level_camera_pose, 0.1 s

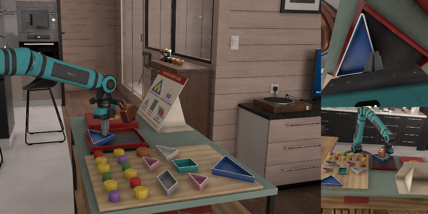R -243 472 1512, 0 100 0, 46 0 89, 3. Camera 512, 0 23 97, 100 -1 0
R439618628500600500546500589003

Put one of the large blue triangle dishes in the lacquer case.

R439619628500600500546500589000
